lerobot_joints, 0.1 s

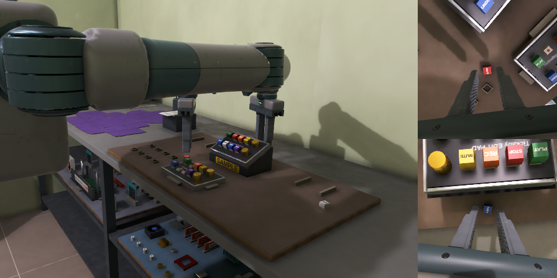R joints 90 1 -96 46 -87 85 -123, 768 -4 60, 0 0 -100, 22 97 0, 35. L joints 87 35 -91 111 87 -88 36, 559 140 60, 0 0 -100, -63 -77 0, 35. Torso joints 657. Base. Camera -46 -742 397, 60 75 -28, 79 -61 3
{"right_j1.pos": 89.6, "right_j2.pos": 1.4, "right_j3.pos": -95.6, "right_j4.pos": 46.0, "right_j5.pos": -86.8, "right_j6.pos": 85.3, "right_j7.pos": -122.5, "right_grip.pos": 27, "left_j1.pos": 87.0, "left_j2.pos": 34.8, "left_j3.pos": -90.8, "left_j4.pos": 110.5, "left_j5.pos": 86.5, "left_j6.pos": -88.5, "left_j7.pos": 36.4, "left_grip.pos": 27, "t1.pos": 656.7, "forward.pos": 0.0, "left.pos": 0.0, "turn_left.pos": 0.0}

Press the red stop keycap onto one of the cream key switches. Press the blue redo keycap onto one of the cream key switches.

{"right_j1.pos": 88.1, "right_j2.pos": 0.7, "right_j3.pos": -96.1, "right_j4.pos": 44.6, "right_j5.pos": -87.3, "right_j6.pos": 84.1, "right_j7.pos": -123.8, "right_grip.pos": 27, "left_j1.pos": 85.2, "left_j2.pos": 34.7, "left_j3.pos": -91.6, "left_j4.pos": 110.2, "left_j5.pos": 84.6, "left_j6.pos": -87.3, "left_j7.pos": 36.3, "left_grip.pos": 27, "t1.pos": 656.7, "forward.pos": 0.0, "left.pos": 0.1, "turn_left.pos": 0.0}
